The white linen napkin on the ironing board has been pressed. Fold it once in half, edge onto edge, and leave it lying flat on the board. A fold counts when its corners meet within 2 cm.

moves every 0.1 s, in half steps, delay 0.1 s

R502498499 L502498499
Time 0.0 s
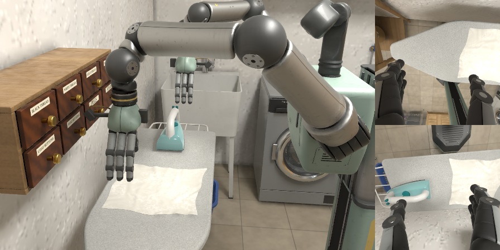C522 R500597581501600500491500400126t500425645i523574647m500574647r477574647e563523619 L465601451501600500509500600126t500576645i523426647m500426647r477426647e536525427

hold
R504496501 L504500499
R504492501e495492497 Le494498500
R502486499e495488497
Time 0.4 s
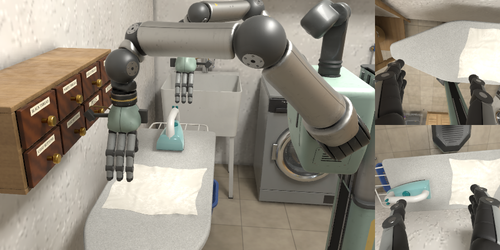C522 R500596581501600500491500400126t500425645i523574647m500574647r477574647e563523619 L465601451501600500509500600126t500576645i523426647m500426647r477426647e536525427

R502482499e495484497 L503500501e492492496
R502480499e495482497 Le491492497
R502476499e495478497 Le490490495
R504474499e495476497 Le489488493
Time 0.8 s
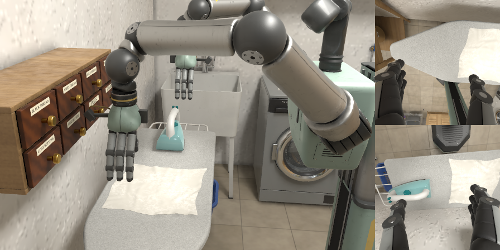C522 R499593581501600500491500400126t500425645i523574647m500574647r477574647e563519619 L465601451501600500509500600126t500576645i523426647m500426647r477426647e535522425

R504470499e497472497 Le489486493
R503468501e497468497 Le489484493
R503464501e495466497 Le489482493
R502460499e495464497 Le487482492
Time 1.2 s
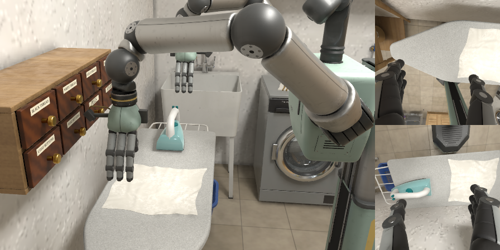C522 R500587581501600500491500400126t500425645i523574647m500574647r477574647e563513619 L465601451501600500509500600126t500576645i523426647m500426647r477426647e534519423

R502462499e495462497 Le487482492
R502458499e495460497 Le487480494
R504456501e497460497 Le487480494
R504456501e497460497 Le486480496
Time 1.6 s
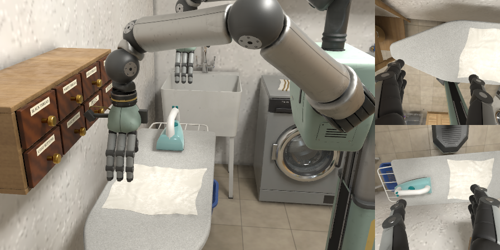C522 R499577581501600500491500400126t500425645i523574647m500574647r477574647e563504619 L465602451501600500509500600126t500576645i523426647m500426647r477426647e532514420

R504456501e496460495 Le486482496
R502454499e496458493 Le486482496
R502454499e496458493 Le487480498
R502454499e496458495 Le487480498
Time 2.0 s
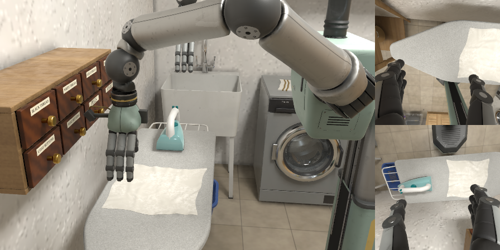C522 R500568581501600500491500400126t500425645i523574647m500574647r477574647e564495619 L465602451501600500509500600126t500576645i523426647m500426647r477426647e530510419

R504456501e494460496 L502498499e487482498
R504458501e495460497 Le485482501
R502460499e495460497 Le485480501
R502458499e494458496 Le485480501
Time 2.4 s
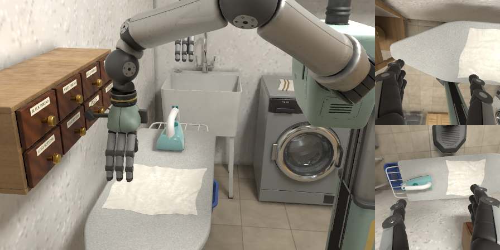C522 R500558581501600500491500400126t500425645i523574647m500574647r477574647e564486618 L465602451501600500509500600126t500576645i523426647m500426647r477426647e528505418

R503460501e495460497 Le486482503
R504462501e493462498 Le486482503
R504464501e494464500 Le486482503
R502464499e492464501 Le487482504
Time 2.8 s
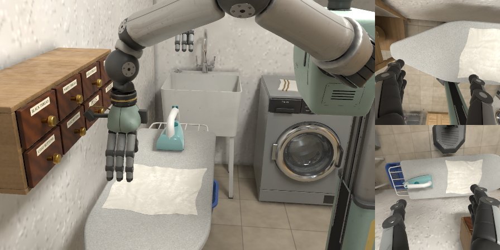C522 R500549581501600500491500400126t500425645i523574647m500574647r477574647e564477619 L465602451501600500509500600126t500576645i523426647m500426647r477426647e526500417

R502470499e493470498 L503498501e489486504
R504474501e495474497 Le489488506
R504474501e497478497 Le491490505
R502476499e496480495 Le493492504
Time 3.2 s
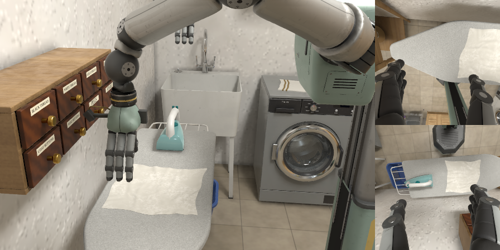C522 R500544581501600500491500400126t500425645i523574647m500574647r477574647e563470619 L465602451501600500509500600126t500576645i523426647m500426647r477426647e524496417

R502482499e494484496 Le493494504
R504486501e494488496 L502496499
R504490501e495492497
hold
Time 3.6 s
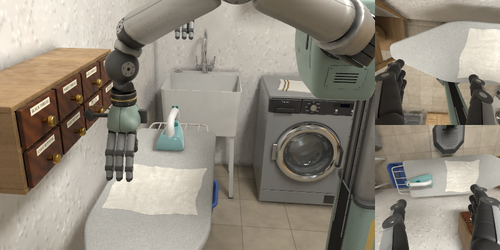C522 R500540581501600500491500400126t500425645i523574647m500574647r477574647e563466619 L465601451501600500509500600126t500576645i523426647m500426647r477426647e523494417

hold
hold
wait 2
L504500501500498500500
L505504503501494502500
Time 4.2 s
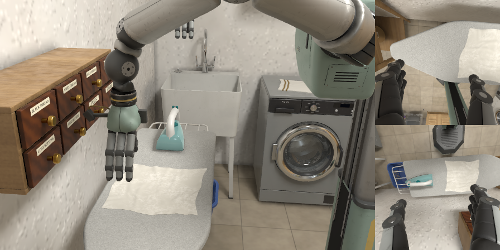C522 R500539581501600500491500400126t500425645i523574647m500574647r477574647e563465619 L464601451501600500509500600126t500576645i523426647m500426647r477426647e523494417

L508508506501492502500
L509512509502488499500
L510518511502484499500
L513524513502480499500
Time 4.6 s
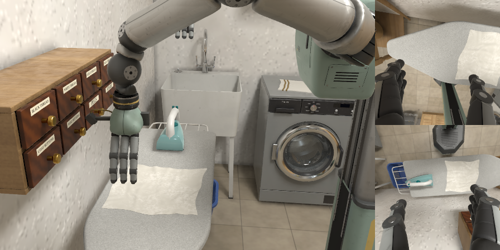C522 R500539581501600500491500400126t500425645i523574647m500574647r477574647e563465619 L466604452501600501501499600126t500576645i523426647m500426647r477426647e522496416

L516528516503478501500
L516530518503474501500
L519532519503470501500
L522534522504468501500
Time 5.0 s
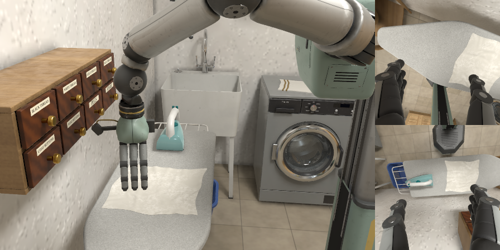C522 R500539581501600500491500400126t500425645i523574647m500574647r477574647e563465619 L468611456500600502483498598126t500576645i523426647m500426647r477426647e521500415

L523536524504464501500
L525538525504460501500
L528538528506456500500
L530540528506454500500
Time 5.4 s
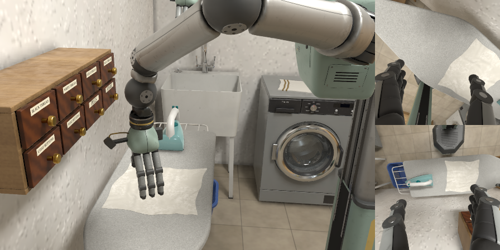C522 R500539581501600500491500400126t500425645i523574647m500574647r477574647e563465619 L473618461499600505459495591126t500576645i523426647m500426647r477426647e520507414

L531540530509450501500
L532538534511446501500
L533536531510444499500
L536534532510442499500
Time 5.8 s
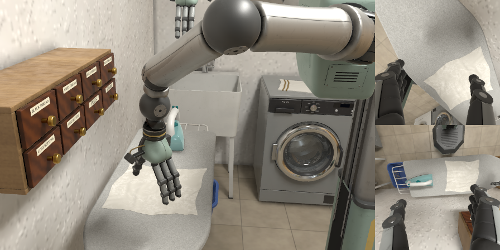C522 R500539581501600500491500400126t500425645i523574647m500574647r477574647e563465619 L479627468496599510428490569126t500576645i523426647m500426647r477426647e520515411

L536532532512440498500e506550485
L535530530514438497500
L535528530515436495500
L535524530515432495500
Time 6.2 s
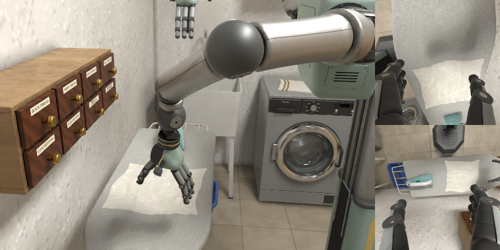C522 R500539581501600500491500400126t500425645i523574647m500574647r477574647e563465619 L487636476491598516403488523126t500576645i523426647m500426647r477426647e522525407

L533520529515432495500
L534518527517430494500e516548484
L534512525519430494500e521550480
L532510521521430493500
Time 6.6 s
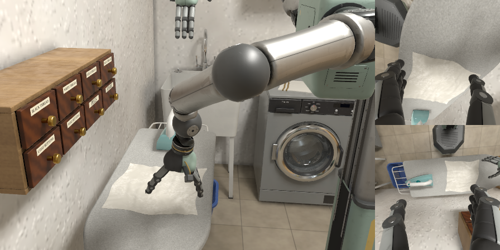C522 R500539581501600500491500400126t500425645i523574647m500574647r477574647e563465619 L494640482485596522405492470126t500576645i523426647m500426647r477426647e524534404

L529508518520428491500
L527506516520428491500
L526502515522430491500e523536486
L525498513522430491500e524536484
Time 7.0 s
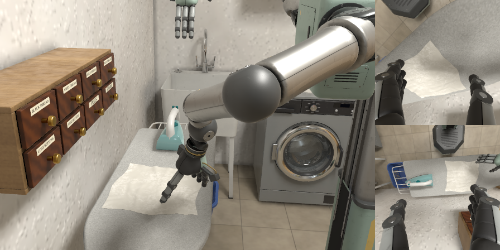C522 R500539581501600500491500400126t500425645i523574647m500574647r477574647e563465619 L500642487478594526435506424126t500576645i523426647m500426647r477426647e529543401

L523498507522432491500e525532485
L522496503522434491500e525530487
L520494504522434491500
L519494500523436492500
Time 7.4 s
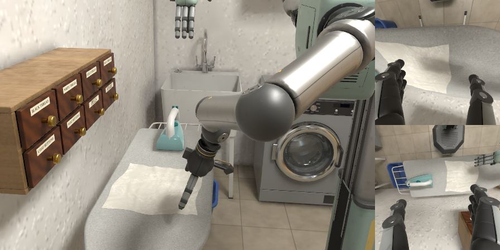C522 R500539581501600500491500400126t500425645i523574647m500574647r477574647e563465619 L504642488472592528475521406126t500576645i523426647m500426647r477426647e535550397

L516492499523438492500
L516490497523440492500e525522485
L515490495521446493500e525522487
L515492493519450494500e521516487
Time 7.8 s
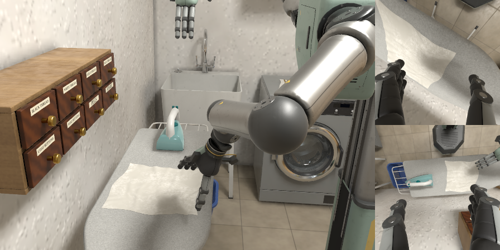C522 R500539581501600500491500400126t500425645i523574647m500574647r477574647e563465619 L507640488463589528527539412126t500576645i523426647m500426647r477426647e540554394

L512490492519452494500e520514489
L512490492519456494500
L510492492518460496500
L510492492516462497500
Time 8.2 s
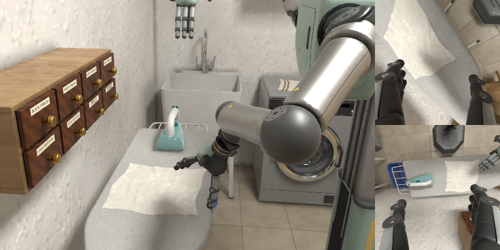C522 R500539581501600500491500400126t500425645i523574647m500574647r477574647e563465619 L509638486458587526554547430126t500576645i523426647m500426647r477426647e545558391

L508492493514466497500
L508492493511474496500
L508494493509478497500
L504494494508482499500
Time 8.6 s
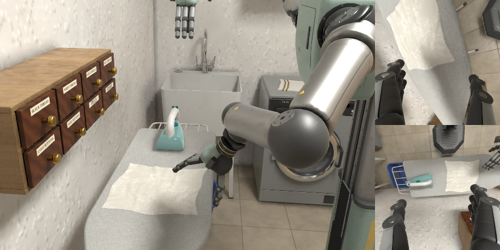C522 R500539581501600500491500400126t500425645i523574647m500574647r477574647e563465619 L511637484454586524572552454126t500576645i523426647m500426647r477426647e548559390

L503494497506486500500
L503496497504490499500
L504498499
L504500501500498500500
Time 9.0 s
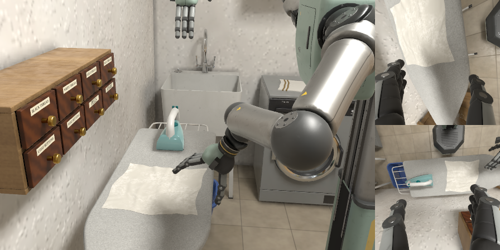C522 R500539581501600500491500400126t500425645i523574647m500574647r477574647e563465619 L511636483453585523577553463126t500576645i523426647m500426647r477426647e549559389

hold
hold
L502498499
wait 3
L504496501
hold
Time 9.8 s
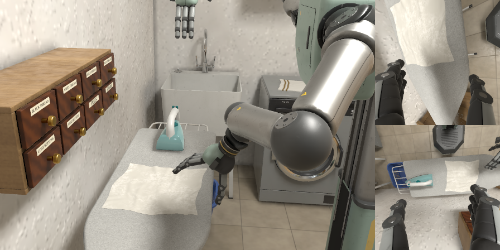C522 R500539581501600500491500400126t500425645i523574647m500574647r477574647e563465619 L511636483452585523577553464126t500576645i523426647m500426647r477426647e549559389

L502498499
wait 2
R503500501
R504504505496500501500
R504510511494502500500
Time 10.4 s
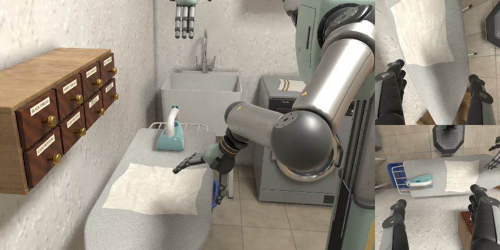C522 R500539581501600500491500400126t500425645i523574647m500574647r477574647e563465619 L511636483452585523577553464126t500576645i523426647m500426647r477426647e549559389

R506514519491504499500
R508520523487504500500
R509526527483504499500
R512532530480506498500e520534548
